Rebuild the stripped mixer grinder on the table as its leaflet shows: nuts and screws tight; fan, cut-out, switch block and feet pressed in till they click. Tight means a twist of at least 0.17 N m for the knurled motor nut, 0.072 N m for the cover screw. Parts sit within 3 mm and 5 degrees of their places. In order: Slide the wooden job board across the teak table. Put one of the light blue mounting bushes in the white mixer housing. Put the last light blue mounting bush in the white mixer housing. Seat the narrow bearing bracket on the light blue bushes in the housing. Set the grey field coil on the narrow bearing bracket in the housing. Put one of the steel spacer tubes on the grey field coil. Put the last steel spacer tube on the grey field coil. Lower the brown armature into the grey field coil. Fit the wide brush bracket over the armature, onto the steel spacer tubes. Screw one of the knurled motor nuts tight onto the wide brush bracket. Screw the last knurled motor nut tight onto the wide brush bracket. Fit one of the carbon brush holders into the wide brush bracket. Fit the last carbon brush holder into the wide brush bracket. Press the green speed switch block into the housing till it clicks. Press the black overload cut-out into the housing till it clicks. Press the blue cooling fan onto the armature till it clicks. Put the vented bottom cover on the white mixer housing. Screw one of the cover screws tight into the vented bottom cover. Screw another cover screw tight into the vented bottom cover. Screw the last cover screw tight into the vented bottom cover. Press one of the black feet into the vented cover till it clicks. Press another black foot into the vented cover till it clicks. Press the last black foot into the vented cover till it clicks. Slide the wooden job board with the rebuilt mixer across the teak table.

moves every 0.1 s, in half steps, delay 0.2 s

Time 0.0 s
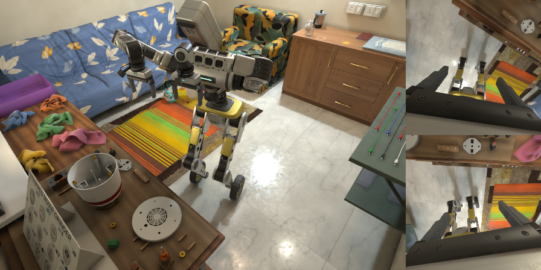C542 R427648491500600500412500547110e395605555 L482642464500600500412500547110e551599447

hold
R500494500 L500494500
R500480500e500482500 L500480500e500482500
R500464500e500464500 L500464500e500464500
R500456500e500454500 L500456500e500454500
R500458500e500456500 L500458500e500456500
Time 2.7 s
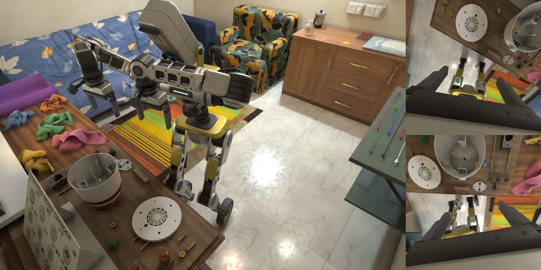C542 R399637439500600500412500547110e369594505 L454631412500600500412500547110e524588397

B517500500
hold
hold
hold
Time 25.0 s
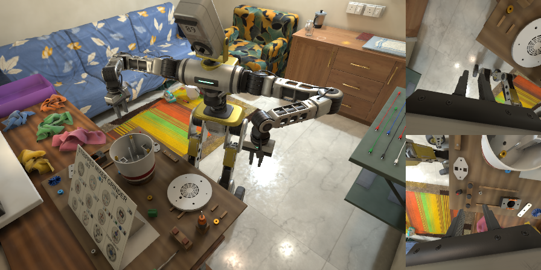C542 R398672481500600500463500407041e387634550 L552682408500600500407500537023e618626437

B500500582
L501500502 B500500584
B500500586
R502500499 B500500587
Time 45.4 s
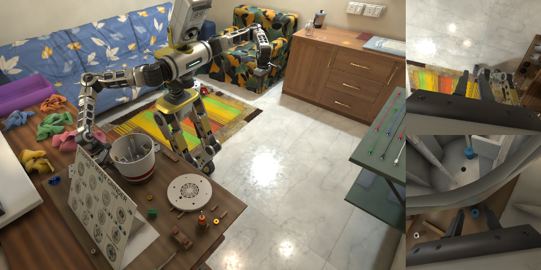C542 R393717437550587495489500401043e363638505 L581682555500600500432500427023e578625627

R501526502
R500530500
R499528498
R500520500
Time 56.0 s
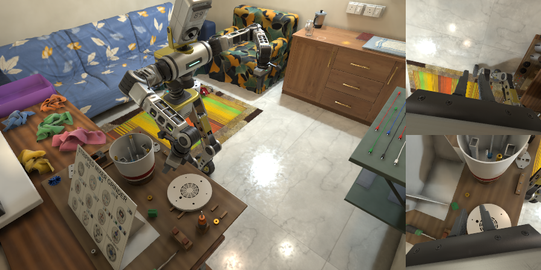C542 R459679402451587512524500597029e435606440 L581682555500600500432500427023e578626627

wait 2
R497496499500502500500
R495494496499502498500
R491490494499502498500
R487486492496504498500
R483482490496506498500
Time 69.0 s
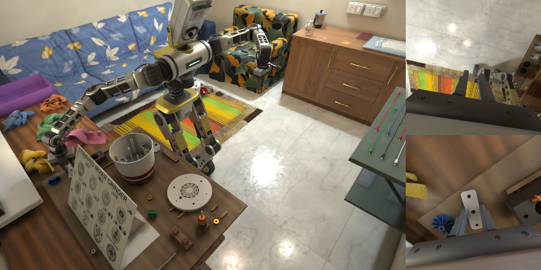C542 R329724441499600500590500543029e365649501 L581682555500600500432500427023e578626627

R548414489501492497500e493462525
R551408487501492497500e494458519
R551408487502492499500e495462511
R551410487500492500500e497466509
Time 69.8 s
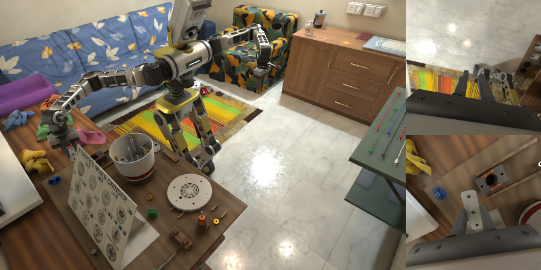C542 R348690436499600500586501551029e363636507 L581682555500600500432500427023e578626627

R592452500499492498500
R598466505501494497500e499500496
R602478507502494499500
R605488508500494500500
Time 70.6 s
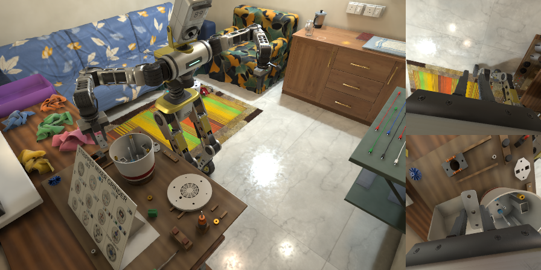C542 R390673438499600500580501561029e363631502 L581682555500600500432500427023e578626627

R598526491500482500500e511484439
R577536488501484497500
R553542488501488497500
R527538494
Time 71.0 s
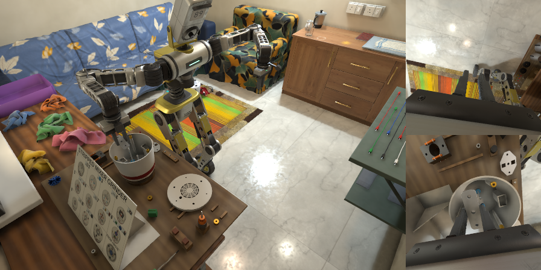C542 R410676437499600500573501568029e365628493 L581681555500600500432500427023e578626627

R511532498
R500518500
hold
hold
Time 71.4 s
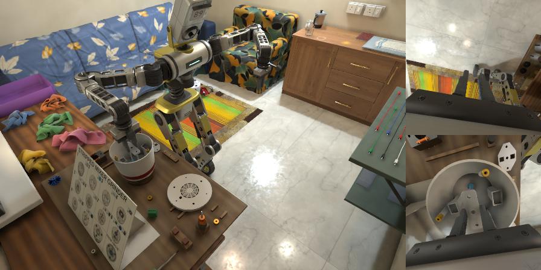C542 R417684435500600501570500572029e367628487 L581682555500600500432500427023e578626627

R500500500
hold
R500504500498498501500
R498508501499498503500
R497510502
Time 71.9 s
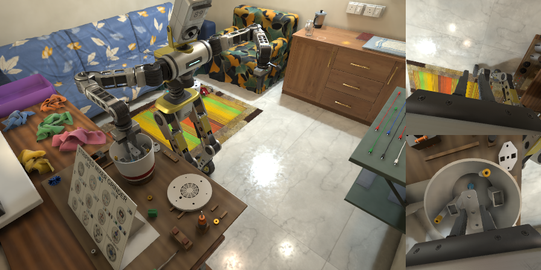C542 R417685435500600500570500572029e367628487 L581682555500600500432500427023e578626627

R497510499
R499510498
R500510500
hold
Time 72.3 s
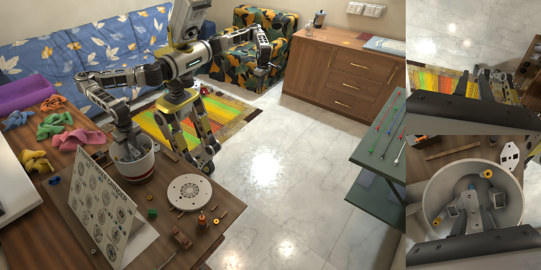C542 R416687435499600500569501572029e367627487 L581682555500600500432500427023e578626627

hold
R500500500
hold
R500502500
R500512500
R500526500
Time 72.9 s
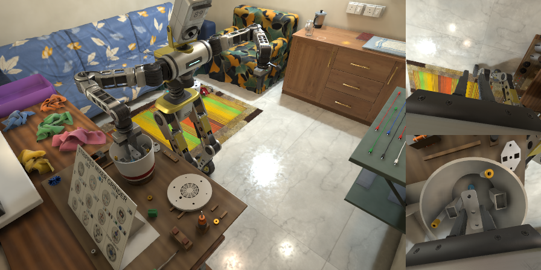C542 R416688435499600500569501572029e367627487 L581682555500600500432500427023e578626627

R500536500
R500538500e503508493
R500538500
R502538499
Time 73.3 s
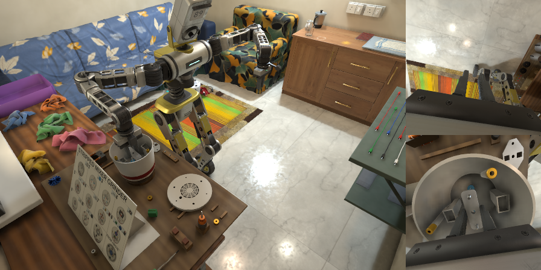C542 R416693435499600500569500572029e367627486 L581682555500600500432500427023e578626627

R500540500
R500538500
R500532500
R500524500
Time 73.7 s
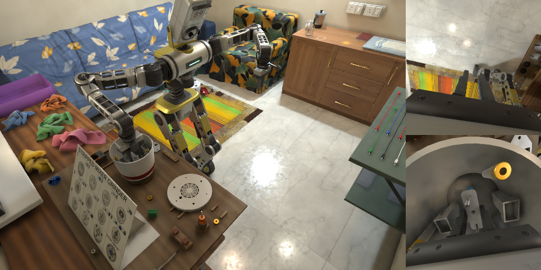C542 R416702435499600500569501572029e367628484 L581682555500600500432500427023e578626627

R500518500499498498500
R501512502
R500504500500500500500
R500500500500500500510
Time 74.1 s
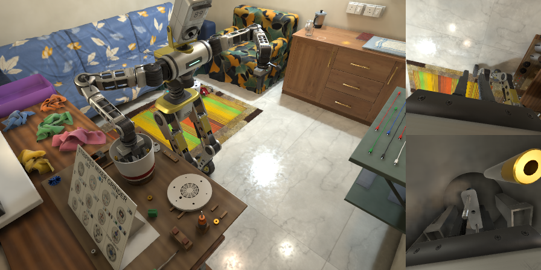C542 R416707435499600500569500573029e368628482 L581682555500600500432500427023e578626627

R500500500500500500508
hold
hold
hold
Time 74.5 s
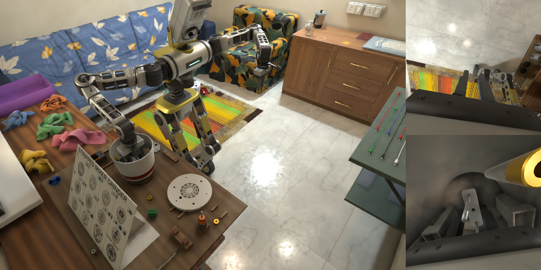C542 R417708435499600500569500573037e368628482 L581682555500600500432500427023e578626627

hold
R500474500e497504509
R500446500e492502520
R500432500e494498519
R500430500500502500503e496500515
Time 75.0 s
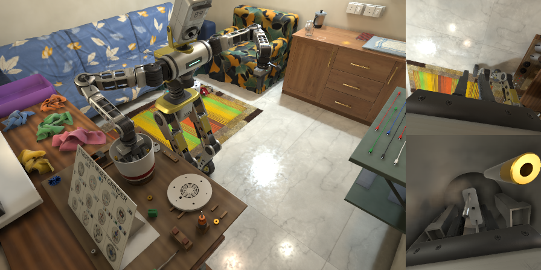C542 R417703435500600500569500573037e367628484 L581682555500600500432500427023e578626627

R498420504500510500500e495498518
R493416507498522501508e493498522
R484436516497542499500e493498529
R480464521496560498507e488502542
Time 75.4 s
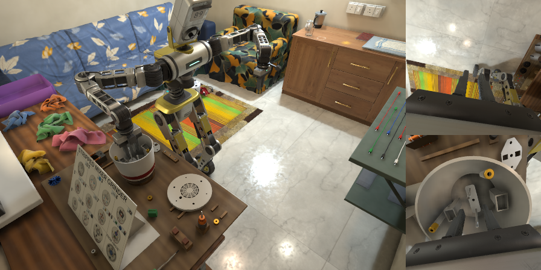C542 R416686436499600499574501567046e366628489 L581682555500600500432500427023e578626627

R477480523494568499500
R477484523494568499507
R478484520494568499500
R479486519496568501506e495496535
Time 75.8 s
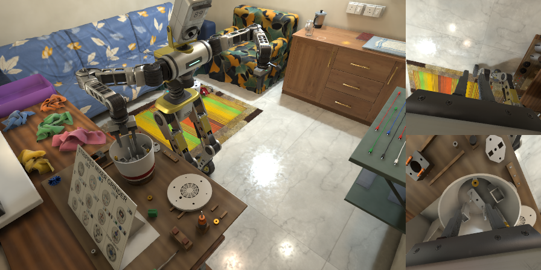C542 R412680440499600496595502532061e364628495 L581682555500600500432500427023e578626627

R478488517497568502500e496496529
R479490515495568503506e499496523
R479492512495568503500e500494517
R481494511495566503506
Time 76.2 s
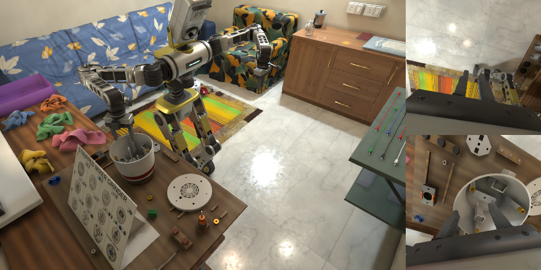C542 R406677445495600493597503476072e363626504 L581682555500600500432500427023e578626627

R481496511496568505500
R481496511497568507505
R481496508497568507500e500490500
R481498508496568505506e502496499
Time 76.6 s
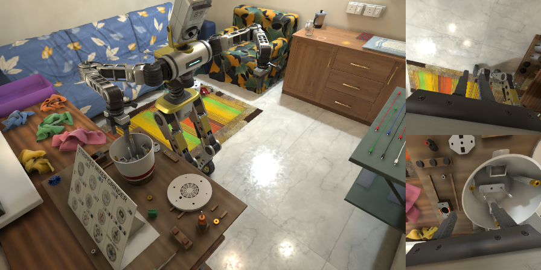C542 R403676447489599494577504437084e363624506 L581682555500600500432500427023e578626627

R481500508497568507500e501490497
R481500508497568507505e503488493
R483500507497568507500e501490494
R481502508499568506505e503488493
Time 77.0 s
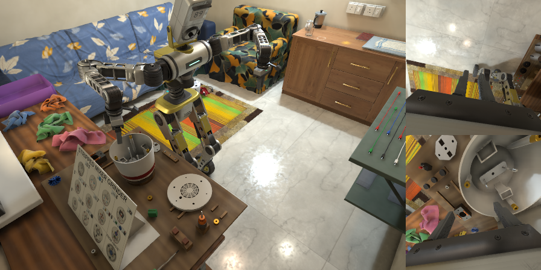C542 R399676448483598498537505407095e364622506 L581682555500600500432500427023e578626627

R478504508499566506500e502490496
R474508508497566507506e501492502
R466514511498568508500e500494507
R459522511498568508504e500496510
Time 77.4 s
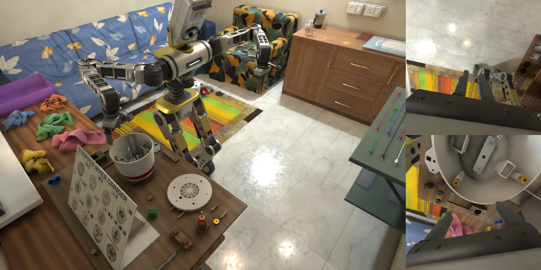C542 R394676450480598507488504401106e364620505 L581682555500600500432500427023e578626627

R445536511497562507500e499500520
R430550511496552505500e499504527
R420562511499534503500e498510526
R416568509498514501500e499514523
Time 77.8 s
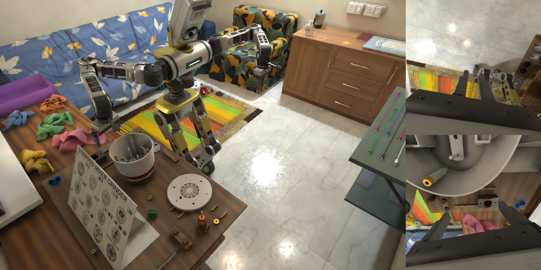C542 R384682452480597515443501418109e364619508 L581682555500600500432500427023e578626627

R415570507e498520518
R418568508500500500500
R431562506
R445552504e499506496
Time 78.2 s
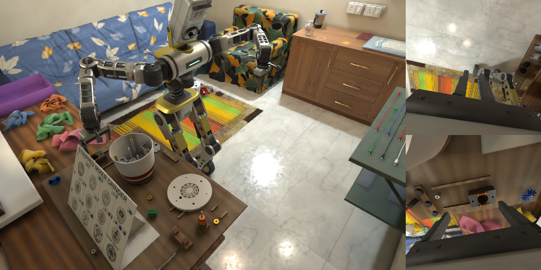C542 R366697454481597517434500425109e364622513 L581682555500600500432500427023e578626627

R467540501e500492483
R483530500e501482477
R496518501e501488484
Re501496494
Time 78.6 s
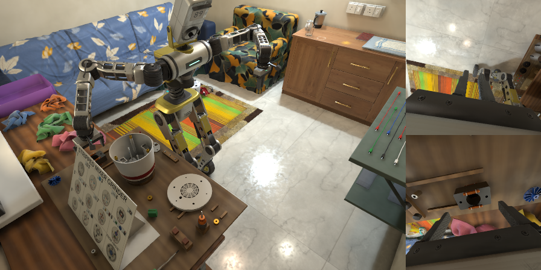C542 R356708455481597517435501424109e364623511 L581681555500600500432500427023e578626627

hold
hold
R499512498498498501500e502490489
R498526497e502486479
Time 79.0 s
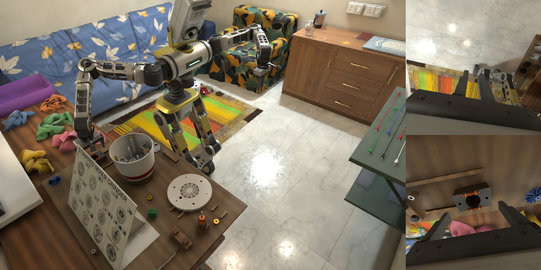C542 R356709455481597517435501424109e364622509 L581682555500600500432500427023e578626627

R499534498
R499536498
R500534500
R500528500
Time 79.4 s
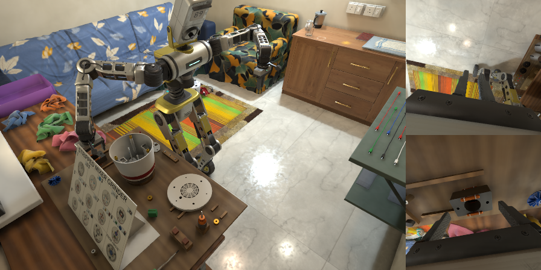C542 R356715455480597517435500424109e364620506 L581682555500600500432500427023e578626627

R500520500
R500512500
R500506500
hold
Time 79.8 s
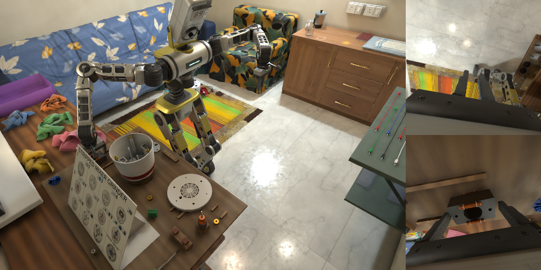C542 R355720455480597516435500424109e364623503 L581682555500600500432500427023e578626627

hold
R500500500500500500460
R501500502501500502460
R501500502501500502460
R500500500500500500490
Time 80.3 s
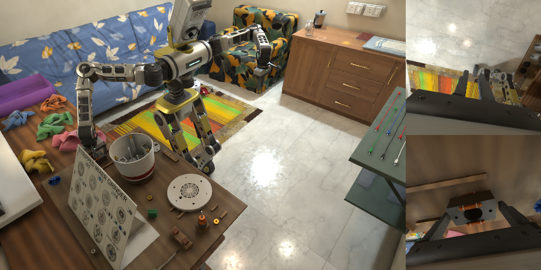C542 R355721455480597516435500424108e364623503 L581682555500600500432500427023e578626627

R500500500500500500490
R500500500500500500490
hold
hold
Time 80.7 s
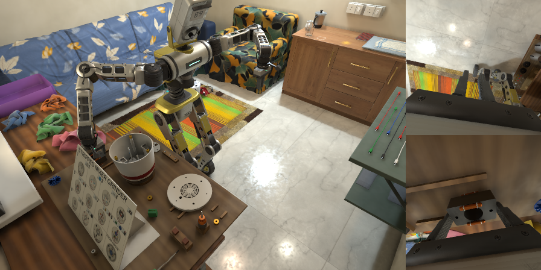C542 R356721455480597517435500424094e364623503 L581682555500600500432500427023e578626627

R500488500
R503474498500498500500
R513454491501488502500
R529438485501478502500e503472512
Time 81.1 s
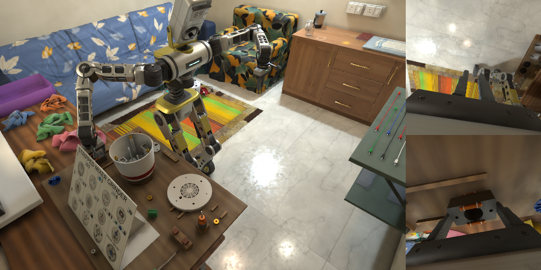C542 R356719455480597516436500423094e364622504 L580682555500600500432500427023e578626627

R540416477500470500500e505470514
R547404473500464500500e506468515
R550402470500462500500e508464509
R550404470500460500500e509466503
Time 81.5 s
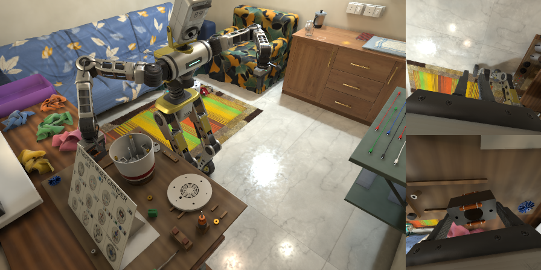C542 R362706451478597513450500413094e364618506 L581681555500600500432500427023e578626627

R551404468500460500500e507472503
R551404468498460501500
R552410469498452501500
R551416472500442500500
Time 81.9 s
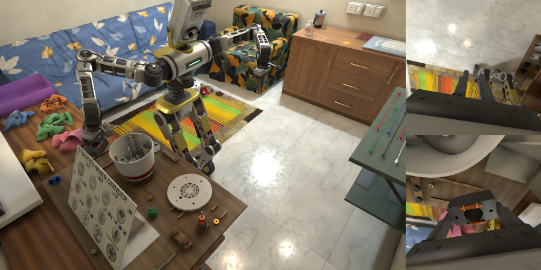C542 R373686445475597506478500403094e366611507 L581681555500600500432500427023e578626627

R549432476500436500500e501498502
R542450481500434500500
R538466484499434498500
R533476487499434498500
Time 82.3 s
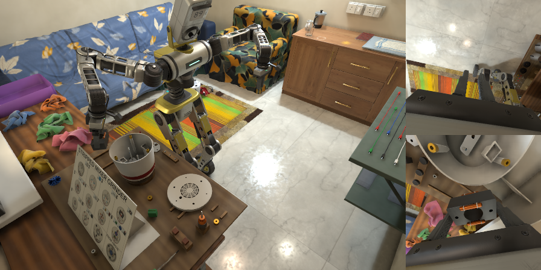C542 R384670439475597493527500404094e367608507 L581682555500600500432500427023e578626627

R530484491498434501500
R528490495498434501500
R527494496500434500500e490540510
R527494496500434500500e486556505
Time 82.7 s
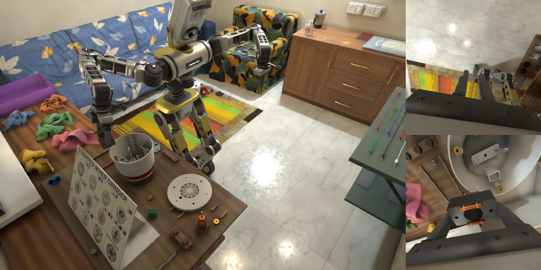C542 R390667437480597483565500424094e367609509 L581682555500600500432500427023e578626627

R528496495500432500500e491544504
R529496497500432500500
R530494498500434500500
R528494498500434500500
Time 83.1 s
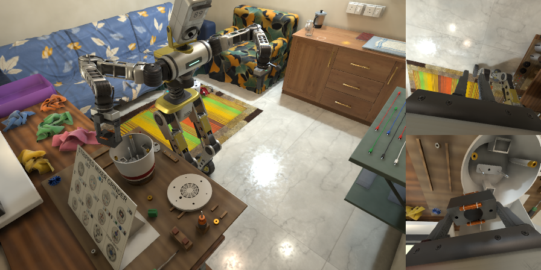C542 R396667436491597476594500465094e364618511 L581682555500600500432500427023e578626627

R528494498499434498500
R526494499499434498500e496524498
R527494501498434501500e498524489
R528496502498432501500e498522487
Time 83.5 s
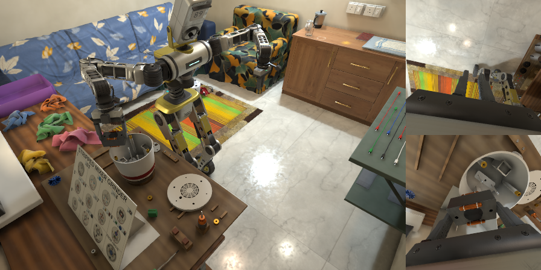C542 R402667435504597474599499513094e364622511 L581682555500600500432500427023e578626627

R527496501500432500500
R526494502500434500500
R526496502500434500500
R523496501500434500500
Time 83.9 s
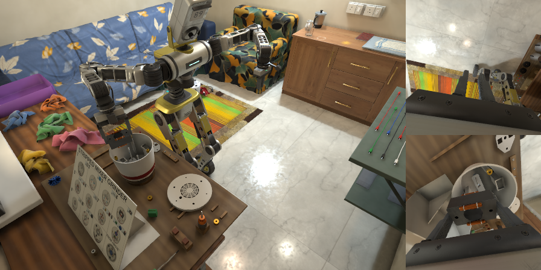C542 R408667435516597479581500559094e363626509 L581682555500600500432500427023e578626627

R520496501500432500500e500516471
R518498502500432500500e500520471
R517500503499434498500e504504471
R515500504500434500500e504496471
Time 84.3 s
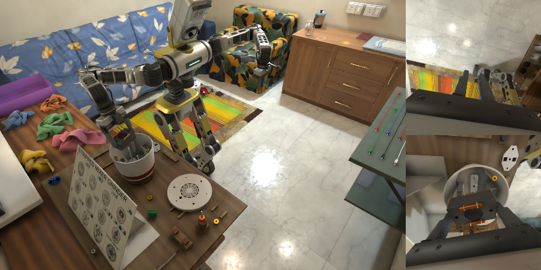C542 R412667435524597489542500591094e363629503 L581681555500600500432500427023e578626627

R512500504498434501500e506498467
R511502502499432498500
R507504503500432500500
R507504503500434500500
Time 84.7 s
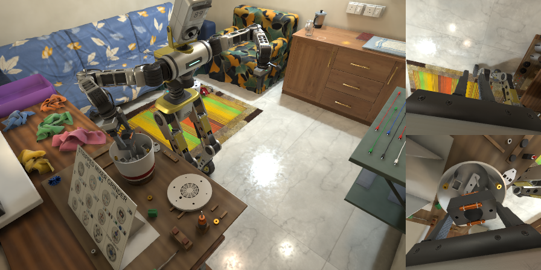C542 R416669436526596503487500599094e364630495 L581682555500600500432500427023e578626627

R506506501500434500500
R506512501500436500500e507510468
R503520501500446500500
R503526501500460500500
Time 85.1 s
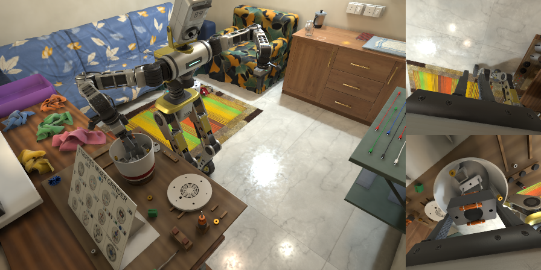C542 R417672436521597515442500581094e366630487 L581682555500600500432500427023e578626627

R501528502500480500500
R501524502
R498512501500500500500
hold
